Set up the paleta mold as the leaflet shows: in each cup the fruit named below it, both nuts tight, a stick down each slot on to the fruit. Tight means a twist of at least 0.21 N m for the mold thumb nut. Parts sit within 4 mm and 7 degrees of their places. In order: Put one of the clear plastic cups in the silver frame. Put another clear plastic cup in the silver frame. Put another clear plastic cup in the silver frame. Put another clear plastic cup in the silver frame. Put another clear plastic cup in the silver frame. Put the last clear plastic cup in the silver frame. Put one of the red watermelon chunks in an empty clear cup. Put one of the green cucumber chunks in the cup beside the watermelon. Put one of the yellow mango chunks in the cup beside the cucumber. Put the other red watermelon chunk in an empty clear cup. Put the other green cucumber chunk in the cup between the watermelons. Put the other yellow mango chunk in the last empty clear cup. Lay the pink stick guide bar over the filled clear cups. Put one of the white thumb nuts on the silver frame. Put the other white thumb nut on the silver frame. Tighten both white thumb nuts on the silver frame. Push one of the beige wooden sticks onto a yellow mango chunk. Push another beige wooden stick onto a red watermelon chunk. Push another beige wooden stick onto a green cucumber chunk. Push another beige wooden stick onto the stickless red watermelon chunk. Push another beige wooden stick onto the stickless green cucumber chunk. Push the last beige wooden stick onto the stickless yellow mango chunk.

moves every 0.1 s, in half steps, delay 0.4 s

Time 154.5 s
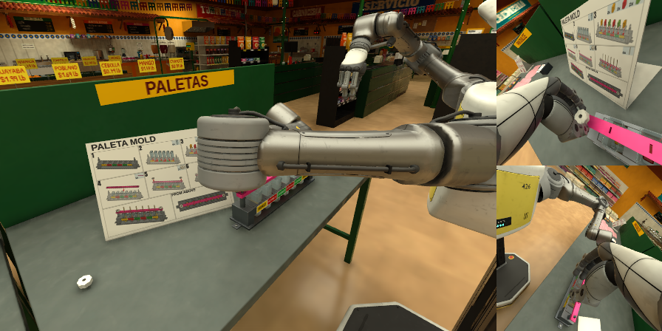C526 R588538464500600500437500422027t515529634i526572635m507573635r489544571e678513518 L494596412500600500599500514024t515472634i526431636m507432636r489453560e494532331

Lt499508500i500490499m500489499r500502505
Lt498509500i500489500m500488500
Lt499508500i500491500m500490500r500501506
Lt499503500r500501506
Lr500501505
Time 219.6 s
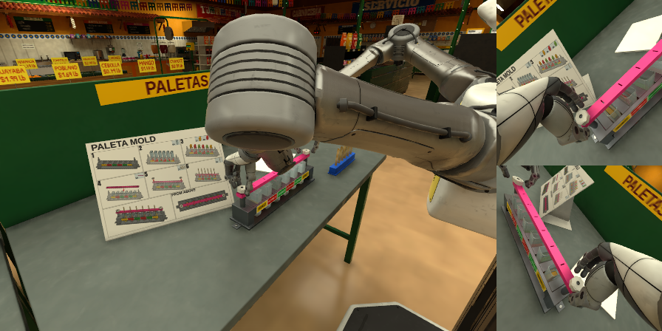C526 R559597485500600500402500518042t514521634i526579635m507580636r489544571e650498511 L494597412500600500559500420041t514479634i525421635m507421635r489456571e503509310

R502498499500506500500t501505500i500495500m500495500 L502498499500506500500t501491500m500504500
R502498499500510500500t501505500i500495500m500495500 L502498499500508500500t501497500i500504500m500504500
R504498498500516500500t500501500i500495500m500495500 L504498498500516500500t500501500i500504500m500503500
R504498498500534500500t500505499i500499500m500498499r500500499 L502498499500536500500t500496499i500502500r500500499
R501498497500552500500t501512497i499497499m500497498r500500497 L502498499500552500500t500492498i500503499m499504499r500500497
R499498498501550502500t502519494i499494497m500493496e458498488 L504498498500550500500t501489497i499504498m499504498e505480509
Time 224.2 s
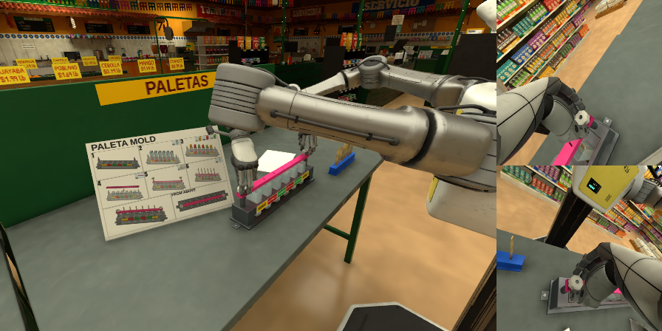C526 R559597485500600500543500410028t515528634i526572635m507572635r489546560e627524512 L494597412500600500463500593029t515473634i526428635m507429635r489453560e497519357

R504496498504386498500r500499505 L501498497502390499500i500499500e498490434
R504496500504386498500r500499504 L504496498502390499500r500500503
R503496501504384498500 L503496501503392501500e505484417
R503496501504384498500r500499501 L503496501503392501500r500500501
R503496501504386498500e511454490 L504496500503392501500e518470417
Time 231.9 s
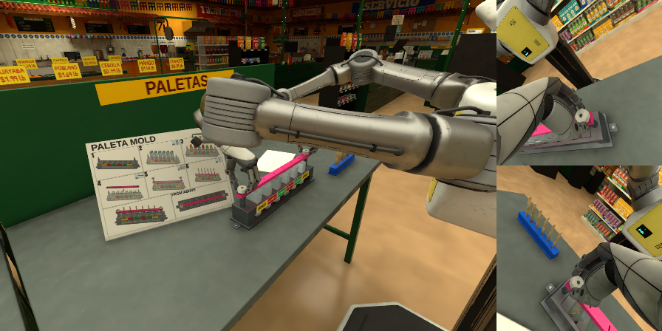C526 R560597485500600500592500460022t515531634i527567635m508571636r489546560e612519502 L494598413500600501409500542021t516468633i525429635m506433634r489454560e495523347

R500498496500538500500t504529489 L501496493498540501500t498473490
R498498492500520500500t504529489 L498496492500522500500t498473490m500506497
Rt504530489i497489496m499478491 L497496490500508500500t498473490i499517495
R495498491499502503500t504529489 Lt498473490
Rt504529489i497490497 Lt498473490
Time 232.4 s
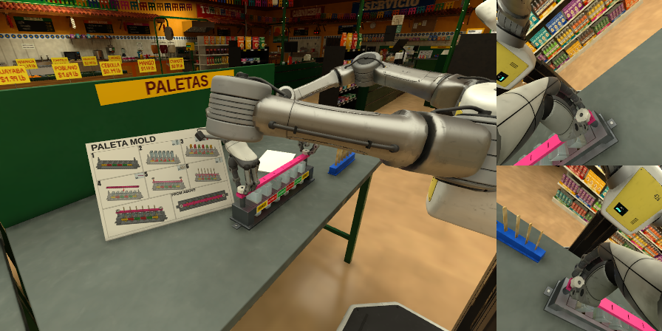C526 R560597486501600500569500428021t516532634i527565634m507571636r489546560e618521506 L495598414500600500432500573021t516468633i525428635m506434634r489454560e496523353

R495496491t502517495i498495498m499488495 Lt498485496i499510498m500503499
Rt500501500i500499500m500499500 L497494490t500499500i500501500m500501500
Rt500499500i500501500m500501500 Lt500501500i500499500m500499500
L498494492
R495496491t500500499i499501500 Lt500499499i500499499m500499499
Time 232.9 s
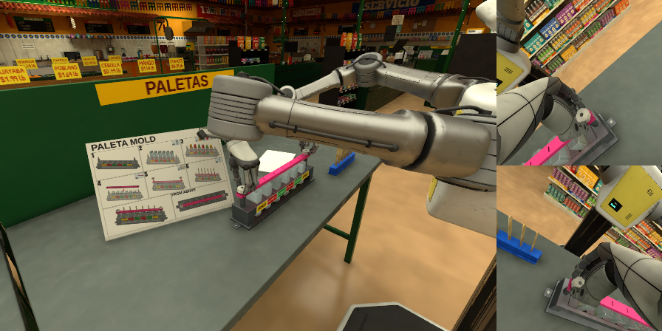C526 R560597486500600500565499424020t516532633i527564635m507571636r489546560e620521507 L495598414500600500436500576021t516468633i525428635m506434634r489454560e496523354

Rt500500499i499500499m500501499 Lt500499500i500498500m500499500
R499496494t500498500i499502499m500504500 L498496496t500502499i500495500m500496499
R500496496t499494500i499509499m500507500r500498505 Lt499506500i500492501m501489501r500502505
R501492497t499492500i498512500m500506500r500497507 L501490497t499507500m502488501
R502482499t499494500r500497507 L501476497t499505500i500498500m501492501r500501506
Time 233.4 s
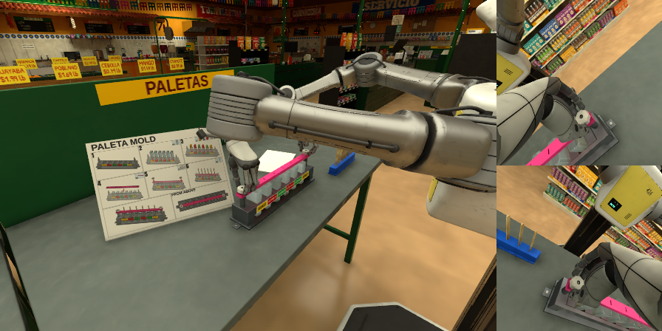C526 R560597485500600500565500424026t515528634i527569635m507573636r489546560e620521507 L495597413500600500436500577027t515472634i525426635m506431634r489454560e496523354

R504470500t500498501i499503501r500499506 L499460498500496500500m500498501r500501506
R504460500r500500504 L495446498500484500500t500499500i500502500m500501500r500501506e504474500
R504460500t500501500 L484440499500468500500t500499500e505472497
R502470499r500500502 L472438498500450500500e504476491
R502482499r500500501 L464442496500438500500e503480485
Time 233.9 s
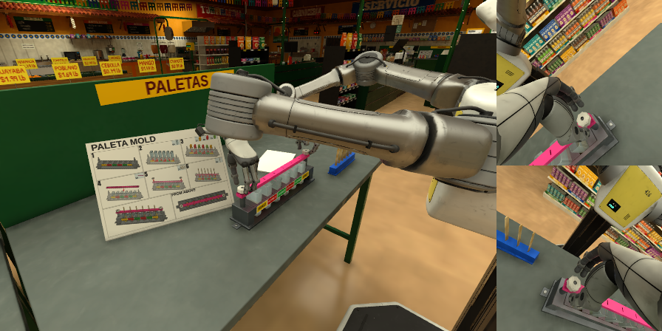C526 R559594485500600500565500424044t514521634i525581635m507580635r489543567e620520507 L494594412500600500436500577043t514479634i525419635m507419635r489455566e496522353

R502490499 L460444496500432500500
L458448497500430500500
L458450497500428500500
L460454496500428500500e505482475
L462454495501430502500e505478475
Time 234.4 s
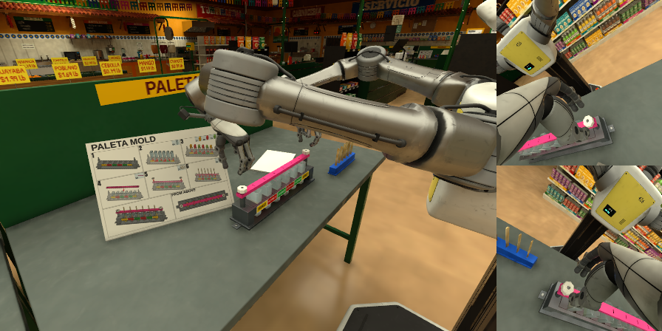C526 R559587485500600500565500424042t514522634i525580635m507580635r489543571e621516507 L487578412500600500410500544041t514478634i525421636m507420635r489457571e498514349

L464456496501434502500e504482473
L470462497501444502500
L477470498501456502500
R503500501 L486480498500470500500
L494486501500484500500
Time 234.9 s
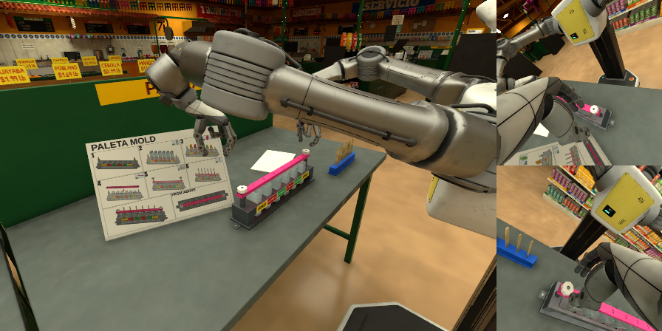C526 R559587485500600500565500424042t514522634i525580635m507580635r489543571e621516507 L475565411500600500403500477041t514478634i525421636m507420635r489457571e499508341

L500492500501494502500
hold
hold
hold
Ri500501500m500499500
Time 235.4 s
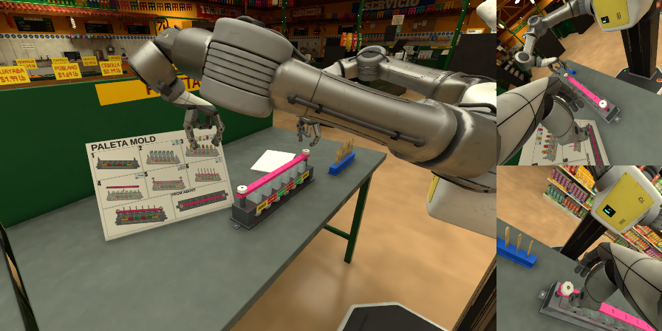C526 R559587485500600500565500424042t514522634i525580635m507580635r489543571e621516507 L469559411500600499414500449041t514478634i525421636m507420635r489457571e500506335

Rt499494502i499509502m499492496
Rt497483502i496518502m498473477
Rt496474500i495526500m499471460
Rt496477498i493521498m501479455
Rt498484497i495514497m501492472
Ri496506498m501498485
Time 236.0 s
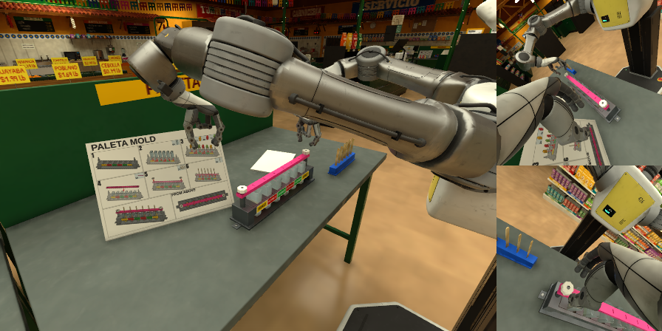C526 R559587485500600500565500424046t513518635i525585637m506575633r489543571e621516507 L469559411500600500414500449041t514478634i525421636m507420635r489457571e500505334

Rm500499494
hold
R504500498m500500498
R500502491496500504500
R494504479487500509500e498508501
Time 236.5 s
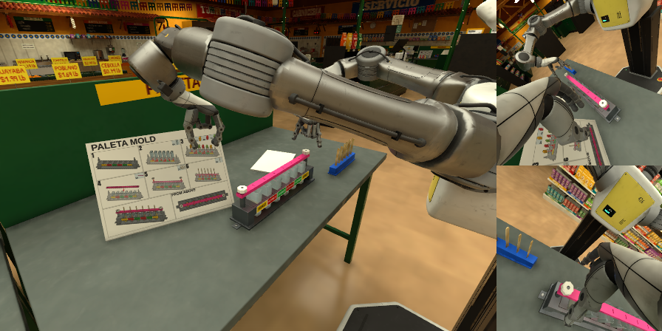C526 R559587485500600500565500424073t509491633i517612634m507547583r489543571e621516507 L469559411500600500414500449041t514478634i525421636m507420635r489457571e500506334

R488504463477502516500e506518508
R483504448467504523500e514530515
R477500438459506530500e518536518
R468492429451510536500e524544521
R460476426445518541500e533554526
